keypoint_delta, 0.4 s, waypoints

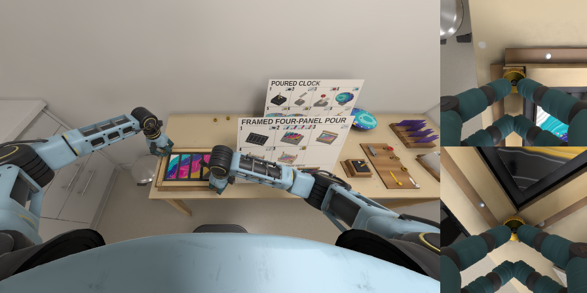R 2 602 198, 0 100 0, 53 0 85, 4, tips 18 -10 129, 19 11 129, -19 5 128, -19 -5 128. L -264 602 357, 0 100 0, 100 0 -1, 4, tips 19 10 129, 19 -10 129, -19 -5 127, -19 6 127. Base. Head 0 57. Camera 648, 0 84 54, 100 0 0

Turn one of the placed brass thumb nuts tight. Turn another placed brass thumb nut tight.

R498502499502501504501501494t500514493i500480489m500483490r500516491 L494502502497500495508500505t500487493i500523488m500518489r500482489 B500500500 E501500
